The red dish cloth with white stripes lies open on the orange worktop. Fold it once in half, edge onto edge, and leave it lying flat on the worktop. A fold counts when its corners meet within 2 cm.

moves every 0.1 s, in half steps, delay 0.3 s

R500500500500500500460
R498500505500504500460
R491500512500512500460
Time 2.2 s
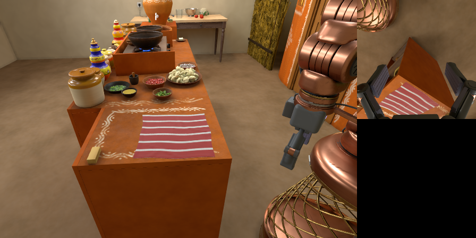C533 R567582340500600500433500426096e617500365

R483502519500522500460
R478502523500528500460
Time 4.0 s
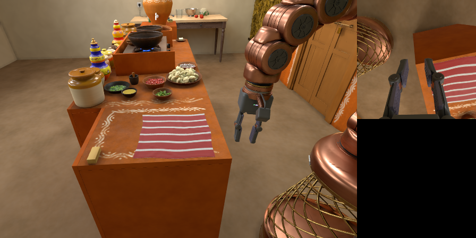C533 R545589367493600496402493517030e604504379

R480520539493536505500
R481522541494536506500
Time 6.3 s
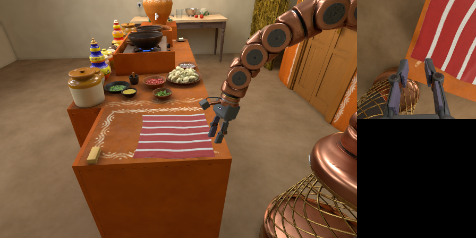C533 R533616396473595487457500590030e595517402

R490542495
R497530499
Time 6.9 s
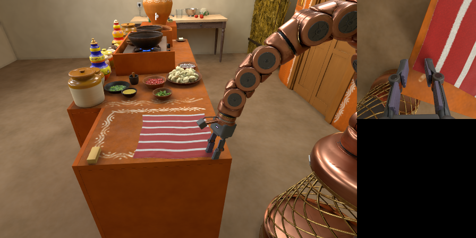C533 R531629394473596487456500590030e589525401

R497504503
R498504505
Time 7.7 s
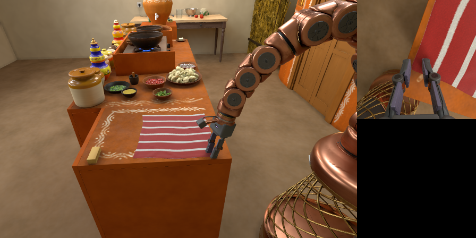C533 R530629395473595488456499590018e589525401

R499504503
hold
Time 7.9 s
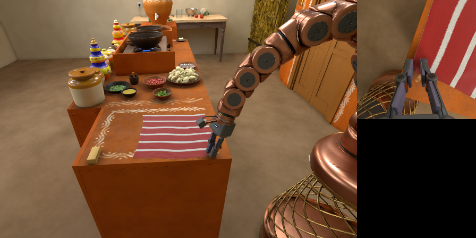C533 R530629395473596488456499590013e588525401

hold
R498504505497500499494
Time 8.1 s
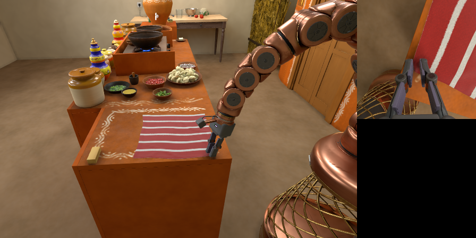C533 R530629395473596488456499590013e588525402

R496504508499500498494
R496504508500500500494
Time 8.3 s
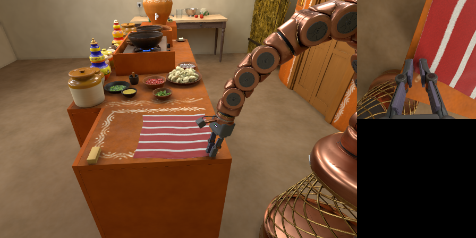C533 R530630395473596488456499590013e588525402

hold
R499504503500500500495
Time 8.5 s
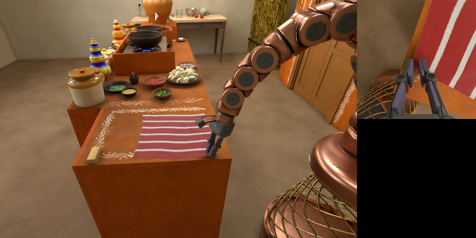C533 R530630396474596487456500590006e588526403

R499502503
R499492504
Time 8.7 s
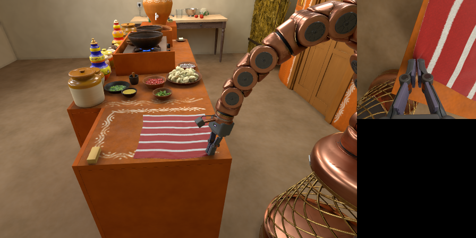C533 R529630396473596487456500590003e588526403

R499480504
R500468506
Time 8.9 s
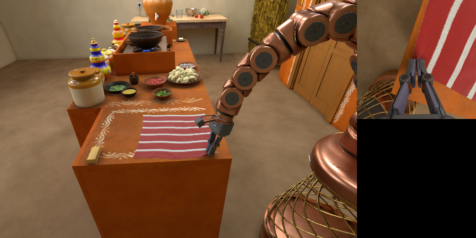C533 R529630397473596488456500590002e588526403

R501466508
R500478506
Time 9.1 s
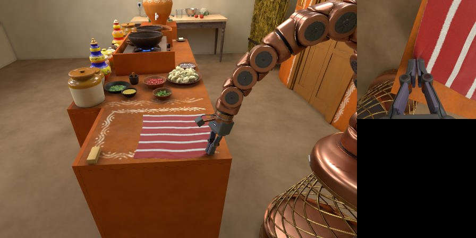C533 R529628397473596488457500590002e588525403

hold
hold
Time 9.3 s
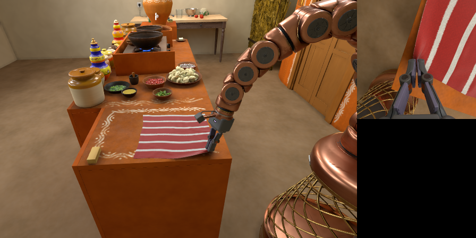C533 R529624398473596488456500590002e590522403

hold
hold
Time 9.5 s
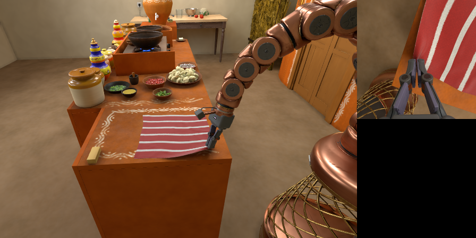C533 R529623398473596488456500590002e590522403

hold
R499472522498504501500
R500442547498508501500
R500424566500510500500
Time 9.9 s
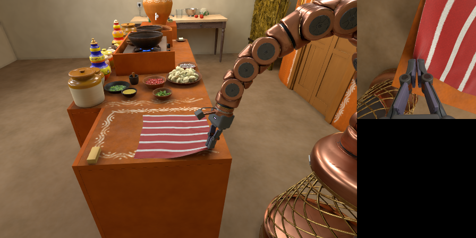C533 R529623398473596488456500590002e590522403

R498424573501512497500
R496426584499514498500e521468548
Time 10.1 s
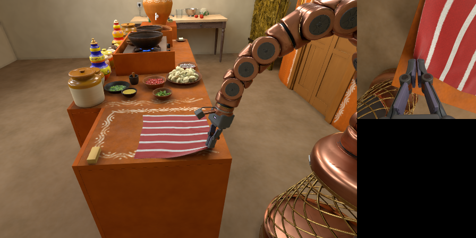C533 R529619401472595488458500591002e593519406

R500436591500516500500e521474554
R505452598500520500500e519482555
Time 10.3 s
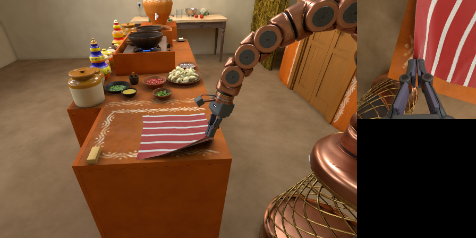C533 R529611408472595489462500592002e595515410

R509466603500522500500
R513490608497522499500
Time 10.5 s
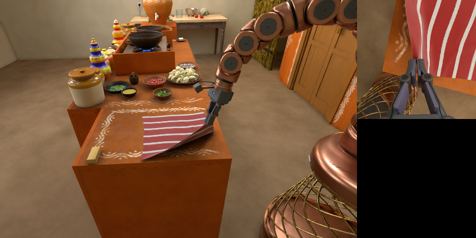C533 R529604417472595490467500594002e598512416

R517512607493520498500
R515530601489518498500
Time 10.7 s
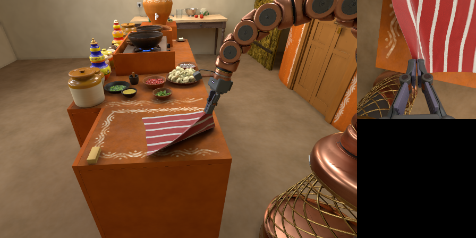C533 R529599428471595492474500597002e599511422

R513540591484514497500
R509542573485512499500
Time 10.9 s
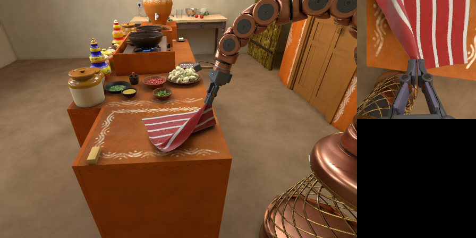C533 R531598439471595492481502598002e600512430

R507536555489508500500
R506522530494504500500
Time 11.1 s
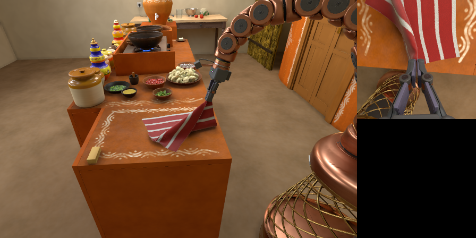C533 R533602450472595489487508599002e600515440

R503510509497502499500
hold
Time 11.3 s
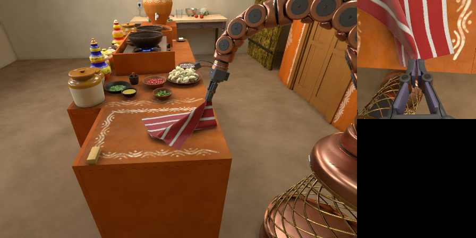C533 R533606457471595485491513599002e599519446

R499500498
hold
